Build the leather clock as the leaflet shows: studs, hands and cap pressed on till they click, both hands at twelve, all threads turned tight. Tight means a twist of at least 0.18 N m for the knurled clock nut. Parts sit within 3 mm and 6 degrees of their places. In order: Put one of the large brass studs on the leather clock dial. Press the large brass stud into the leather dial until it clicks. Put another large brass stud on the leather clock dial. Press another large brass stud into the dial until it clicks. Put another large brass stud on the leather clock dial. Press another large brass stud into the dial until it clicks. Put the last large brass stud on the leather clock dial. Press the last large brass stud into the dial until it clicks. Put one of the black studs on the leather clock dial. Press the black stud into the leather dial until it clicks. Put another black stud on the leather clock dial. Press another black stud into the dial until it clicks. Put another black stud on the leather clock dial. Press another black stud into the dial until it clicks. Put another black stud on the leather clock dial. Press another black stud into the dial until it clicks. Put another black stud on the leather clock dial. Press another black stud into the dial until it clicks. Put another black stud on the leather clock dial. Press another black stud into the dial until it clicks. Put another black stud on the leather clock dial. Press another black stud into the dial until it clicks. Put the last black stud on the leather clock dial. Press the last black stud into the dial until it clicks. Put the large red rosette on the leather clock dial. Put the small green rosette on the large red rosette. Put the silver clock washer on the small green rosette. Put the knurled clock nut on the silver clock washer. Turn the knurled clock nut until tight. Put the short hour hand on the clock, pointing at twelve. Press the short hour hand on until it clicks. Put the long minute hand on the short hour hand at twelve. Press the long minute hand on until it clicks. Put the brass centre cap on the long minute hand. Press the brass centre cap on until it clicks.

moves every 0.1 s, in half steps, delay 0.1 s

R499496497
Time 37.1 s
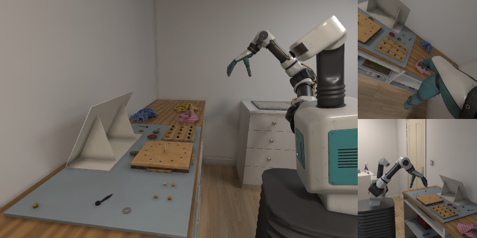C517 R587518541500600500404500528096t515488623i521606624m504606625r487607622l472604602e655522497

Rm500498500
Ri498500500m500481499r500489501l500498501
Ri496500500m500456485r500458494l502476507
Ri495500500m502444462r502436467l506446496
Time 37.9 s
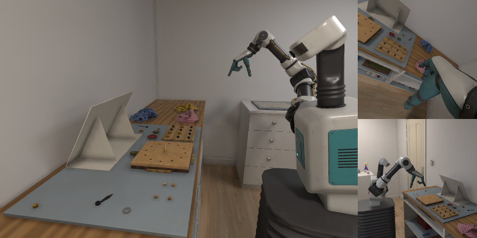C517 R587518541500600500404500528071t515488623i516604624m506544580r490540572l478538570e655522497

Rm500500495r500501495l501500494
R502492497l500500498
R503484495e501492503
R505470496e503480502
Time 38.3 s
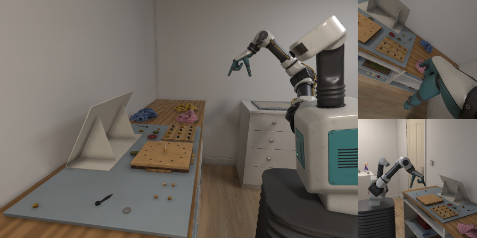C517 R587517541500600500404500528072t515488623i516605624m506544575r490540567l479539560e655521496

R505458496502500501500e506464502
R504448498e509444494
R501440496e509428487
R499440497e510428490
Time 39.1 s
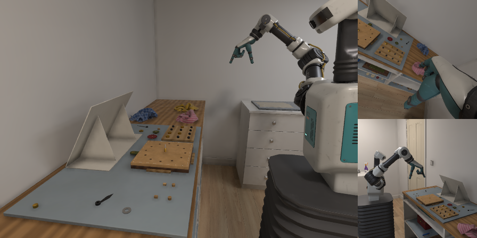C517 R588500541500600500404499528072t515488623i516605624m506544574r490540567l478539560e659499493

R499448497e504444498
R498450496e503448499
R497450498e503448499
R497448498e501444498
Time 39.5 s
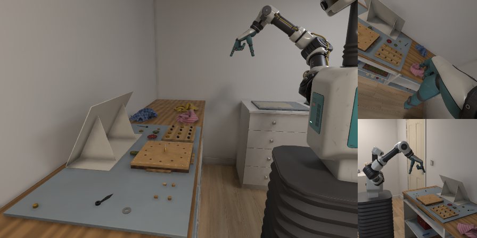C517 R588489541500600500404500528072t515488623i516605624m506544574r490540567l478539560e660487492

R497450498e501446498
R497454498e500450500
R497458498e501456503
R497454498e500452500
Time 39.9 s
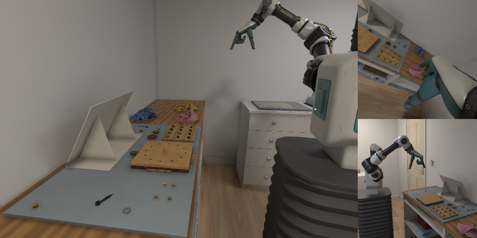C517 R588480541500600500404500528072t515488623i516605624m506544574r490540567l478539560e661475491

R497456498e501454503
R497456498e499454502
R497460498e499460504
R497466498e500472510
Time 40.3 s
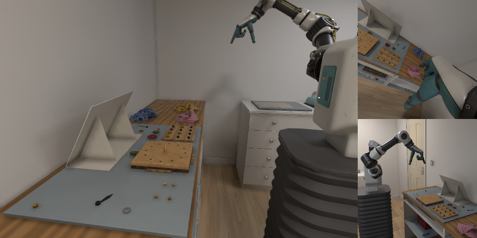C517 R588473541500600500404499528072t515488623i516605624m506544574r490540567l478539560e662466490

R497480498e500490514
R497492498498500499500e499498512
hold
hold
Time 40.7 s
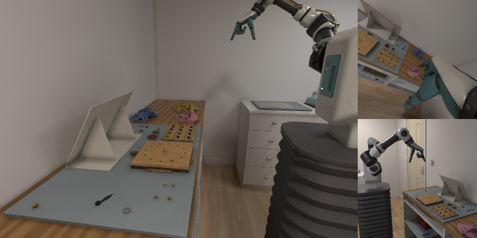C517 R587469541500600500404500528072t515488623i516605624m506544574r490540567l478539560e662462492

hold
R498494496
hold
R498496499
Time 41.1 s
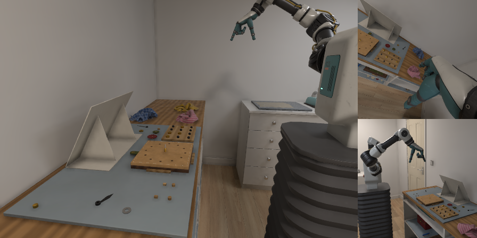C517 R587469541500600500404500528072t515488623i516605624m506544574r490540567l478539560e662462492

R498502503500502500500
R496508509500504500500
R496516517500506500500
R494524523498508499500
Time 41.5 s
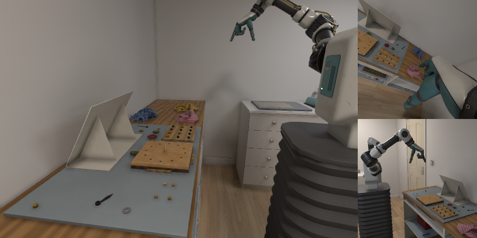C517 R587470543500600499404500529072t515488623i516605624m506544574r490540567l478539560e662463493

R493532529498510499500
R491538535499512497500
R489546538499514497500
R485554540499518497500
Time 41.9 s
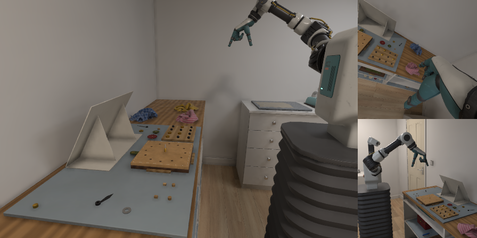C517 R586477549501600498407501536072t515488623i516605624m506544574r490540567l478539560e660469496

R481562543498518499500
R478568543497520498500
R474574542497522498500
R469578539498524496500
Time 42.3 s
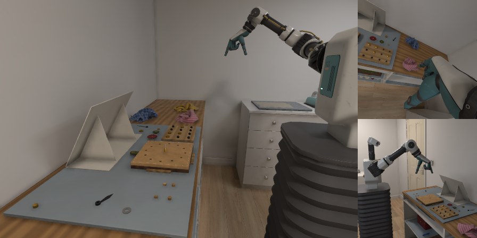C517 R583490558502600496412503548072t515488623i516605624m506544574r490540567l478539560e654481502

R462584535499524497500e449582521
R458586530499524497500e443588517
R453588523499526497500e436594512
R450588517499526497500e435584504
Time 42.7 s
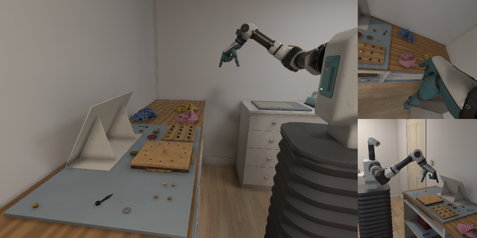C517 R575507566502600494422506562072t515488623i516605624m506544574r490540567l478539560e645497506

R444588508499526497500e431584499
R440586500499526497500
R438580492502526497500
R434576484502526497500
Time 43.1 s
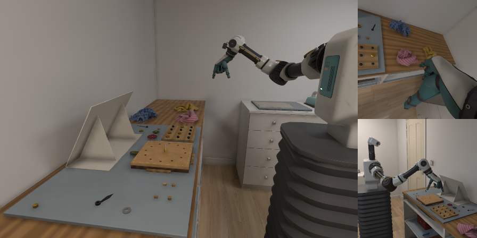C517 R564525568503600492434508575072t515488623i516605624m506544574r490540567l478539560e632514506

R434572477502526497500
R432566468503526499500
R434558462503524499500
R435552456503522499500
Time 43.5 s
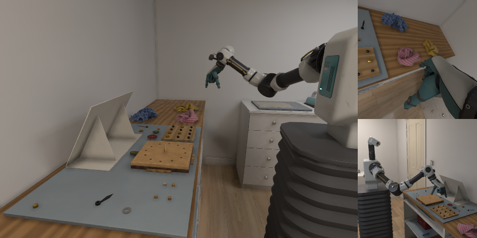C517 R551539564503600493448507585072t515488623i516605624m506544574r490540567l478539560e616528501

R438542453506522499500
R442534451506520499500
R444528450504518501500
R450524449504516501500
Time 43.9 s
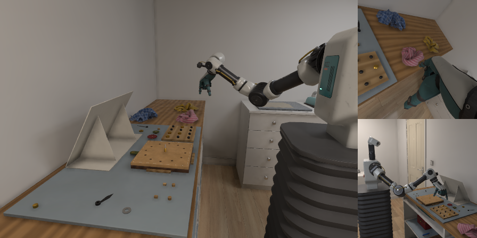C517 R538548555502600495461505592072t515488623i516605624m506544574r490540567l478539560e602539492

R454518450504516501500
R459512453504514501500
R464508456503512502500
R471504461503510502500
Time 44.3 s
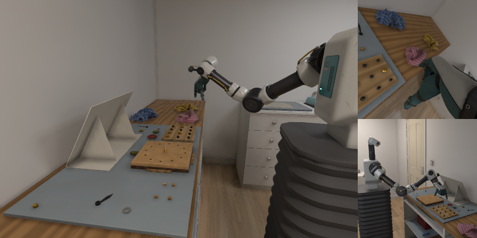C517 R529552546501600498471503596072t515488623i516605624m506544574r490540567l478539560e592544483

R478502465503508502500
R482500473503506499500
R487498479503504499500
R493496488
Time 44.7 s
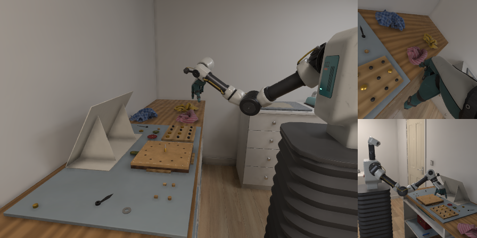C517 R524554540501600500476501597072t515488623i516605624m506544574r490540567l478539560e586547477

hold
R502496497
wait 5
R502492497
R503492495
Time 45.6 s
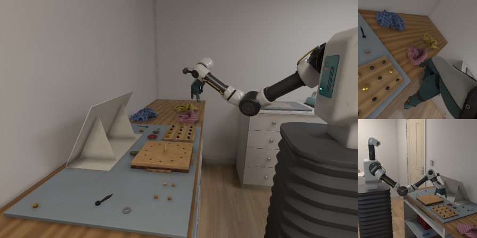C517 R523554539500600500476500597072t515488623i516605624m506544574r490540567l478539560e585547476

hold
hold
hold
R512480511500506500500
R526460525500514500500t500505501i500496501
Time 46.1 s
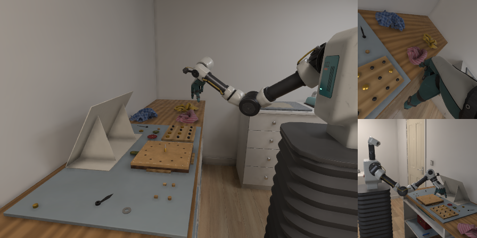C517 R524553539500600500476500597072t515488623i516605624m506544574r490540567l478539560e585547476

R545436545499522502500
R557426555500526500500t500510501i500491501
R566418567500530500500t500512500i499486497
R573424571500532500500t500513496i500487495
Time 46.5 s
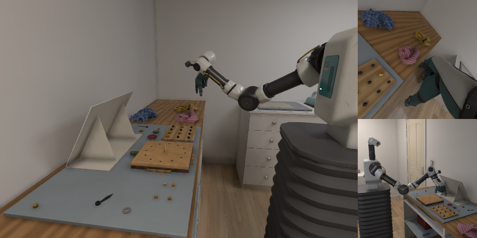C517 R531543547500600500489500599063t515494624i516600625m506544574r490540567l478539560e586541481

R576444576502536501500t500512490i500486486
R578470577502538501500t500513483i501488485
R569488569500534500500i501489488
R557494555501526498500t501511491i501490495
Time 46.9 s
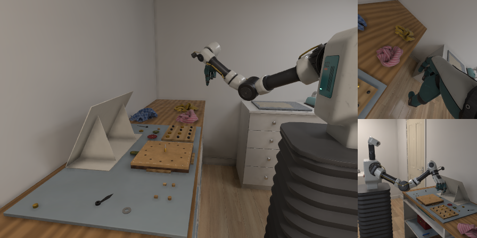C517 R545533562499600500512500599036t516511615i516580613m506544574r490540567l478539560e588530489

R540496537501518498500t500503499i500499500r500500499
R526494522503512499500t501516495i502488495m500500497r500500497l501500498
R515494510t500503499i500498500m501500500r500500499l501500500
Rt501502499m500500501
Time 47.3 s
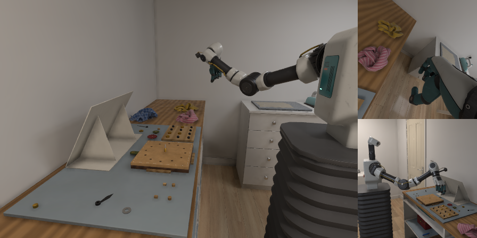C517 R554533571500600500526500596022t516521607i517572607m506544574r490540566l479539559e590526493

R502496497500500500500t500497501r500500501l500500501
R502498497
hold
B500499503
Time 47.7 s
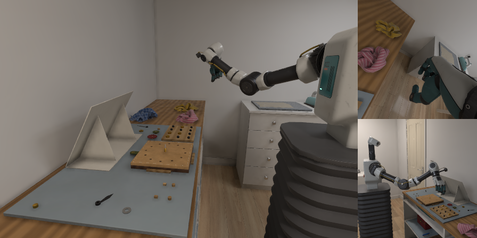C517 R555533572500600500527500596018t517524606i517570608m506544575r490540566l479539560e590525493

B501497510
B501495521
B502492532
B502489543
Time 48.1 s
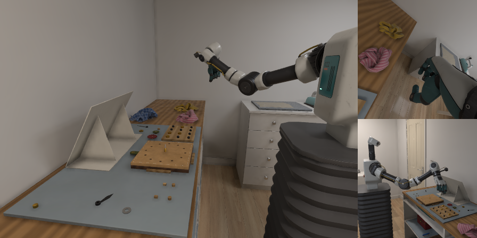C517 R549533571500600500524500597018t516524606i517570608m506544575r490540566l479539560e587525493

B503487552
B504485561
B505483567
B505481573
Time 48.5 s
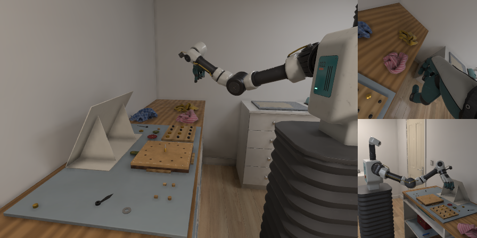C517 R522533564500600500509500600018t516524606i517570608m506544575r490540566l479539560e571525492

B505480578
B505480579
B506480581
B506480580
